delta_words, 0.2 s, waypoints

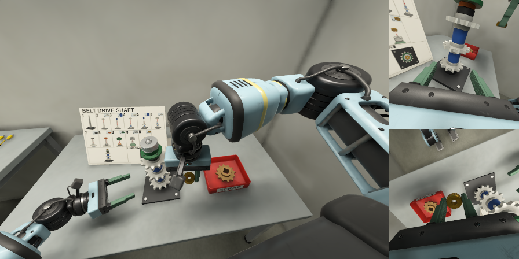R -17 368 209, 0 100 1, -100 0 -4, 35. L -253 489 243, 85 17 51, 51 0 -86, 80. Base. Head -17 40. Camera 1333, 0 64 77, 100 0 0

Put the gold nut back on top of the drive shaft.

R left 34 up 43 away 23 ccw 18 tipright 1 close 10 L right 0 tipaway 0 B500500500
